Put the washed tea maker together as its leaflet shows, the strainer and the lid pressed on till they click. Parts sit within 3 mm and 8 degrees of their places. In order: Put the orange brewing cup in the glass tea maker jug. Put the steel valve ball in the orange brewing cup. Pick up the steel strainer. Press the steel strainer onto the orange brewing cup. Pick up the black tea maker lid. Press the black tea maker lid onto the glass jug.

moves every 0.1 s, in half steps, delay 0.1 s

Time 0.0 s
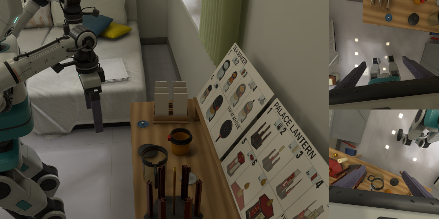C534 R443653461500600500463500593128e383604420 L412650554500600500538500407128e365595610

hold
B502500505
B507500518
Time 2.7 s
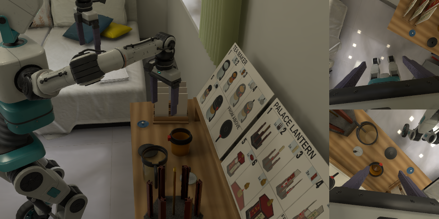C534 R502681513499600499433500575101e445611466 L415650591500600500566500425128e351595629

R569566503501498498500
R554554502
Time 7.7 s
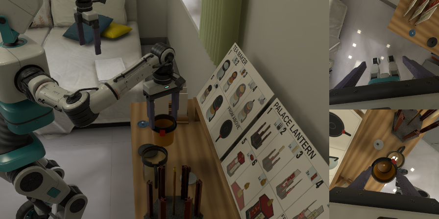C534 R497675485501600501417501444083e438633446 L415650591500600500566500425128e351595629

R483494475498478501500e484500486
R485498481499486502500e480482487
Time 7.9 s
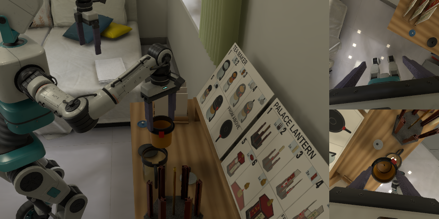C534 R495674482501600501423501436083e438638445 L415650591500600500566500425128e351595629

hold
R499500498
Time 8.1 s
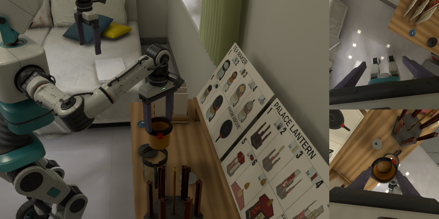C534 R493674480500600500426500433083e435636443 L414650591500600500566500425128e351595629

R502500499500500500500
hold
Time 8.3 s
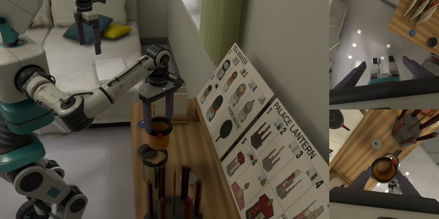C534 R494674480500600500426500433083e435635443 L415650591500600500566500425128e351595629

R496504491
R485512475
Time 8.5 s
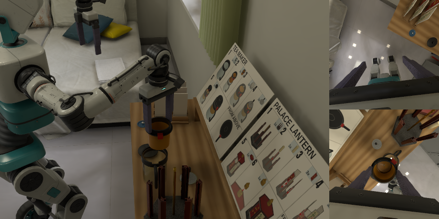C534 R493675480500600500426500433083e434634442 L415650591500600500566500425128e351595629

R481520466
R482530472
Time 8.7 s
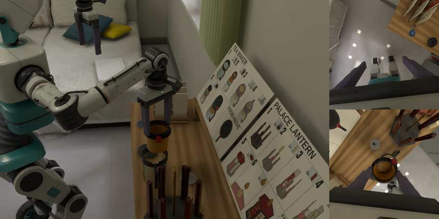C534 R492676477500600500426500433083e432632441 L415650591500600500566500425128e351595629

R490540484
R496548493
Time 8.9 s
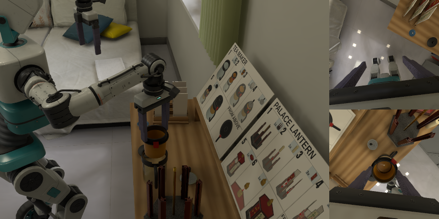C534 R490680474500600500426500433083e427630438 L414650591500600500566500425128e351595629

R499550498
R500550500
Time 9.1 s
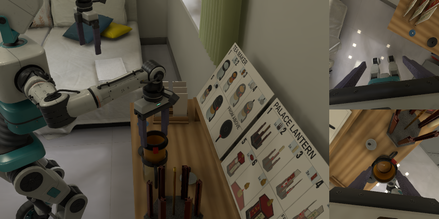C534 R490687474500600500426500433083e425629437 L415650591500600500566500425128e351595629

R500548500
R500542500
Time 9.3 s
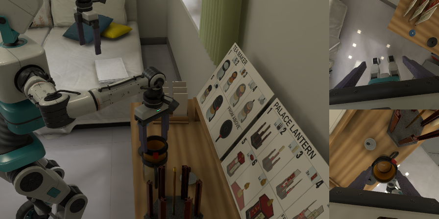C534 R490693474500600500426500433083e424629437 L415650591500600500566500425128e351595629

R501532502
R500524500
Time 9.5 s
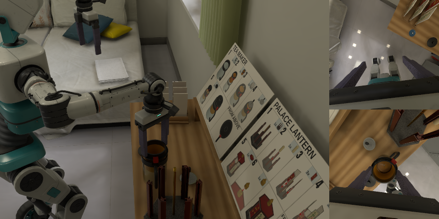C534 R490696474500600500426500433083e424629437 L415650591500600500566500425128e351595629

R500518500
R500506500
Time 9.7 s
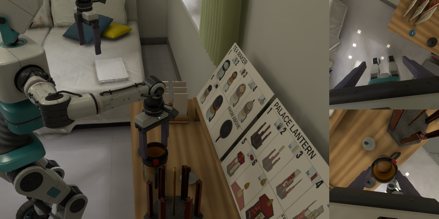C534 R490699474500600500426500433083e424629437 L415650591500600500566500425128e351595629

hold
hold
R500504500500500500516
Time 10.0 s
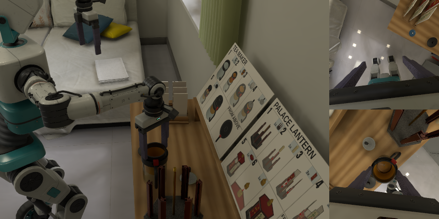C534 R490699474500600500426500433083e424629437 L415650591500600500566500425128e351595629

hold
hold
hold
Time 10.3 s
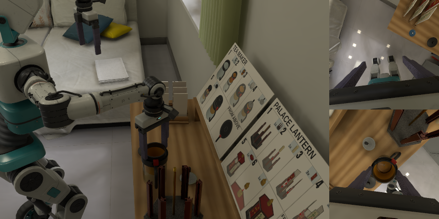C534 R490699474500600500426500433084e424629437 L414650591500600500566500425128e351595629

hold
hold
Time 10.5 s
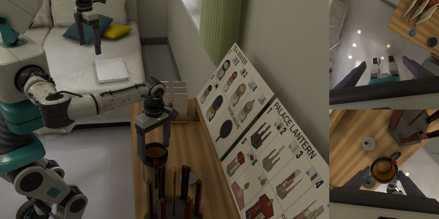C534 R490699474500600500426500433099e424629437 L415650591500600500566500425128e351595629

hold
hold
R500476500
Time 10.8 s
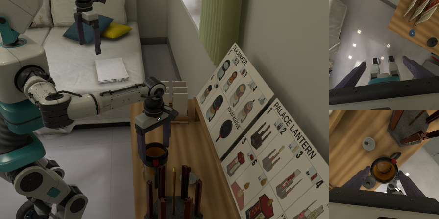C534 R490699474500600500426500433099e424629437 L415650591500600500566500425128e351595629

R499456504
R494462526
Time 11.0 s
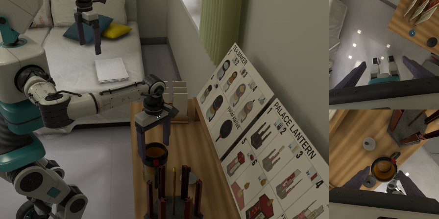C534 R490694474500600500426500433099e424629437 L415650591500600500566500425128e351595629

R490480550500500500460
R486502574500500500460
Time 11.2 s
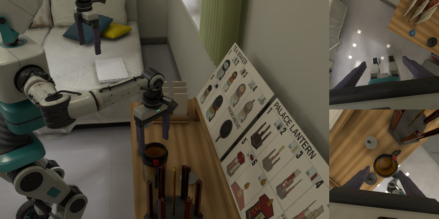C534 R489692478500600500426500433099e425629437 L414650591500600500566500425128e351595629

R483518591500498500460
R480526598500488500460
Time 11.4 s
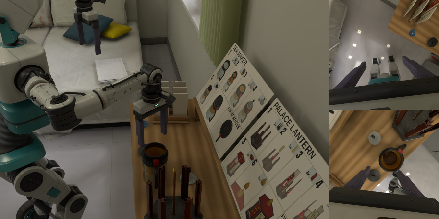C534 R487694490500600500426500433074e431634440 L415650591500600500566500425128e351595629

R480530598501478502460
R482532596501470502474
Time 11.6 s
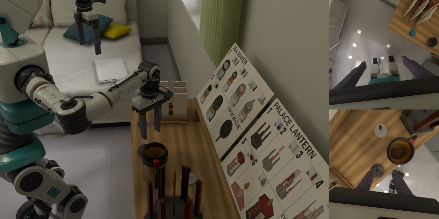C534 R484697501500600500432500427036e437641444 L415650591500600500566500425128e351595629

R483532593500466500500
R481530594502464499500
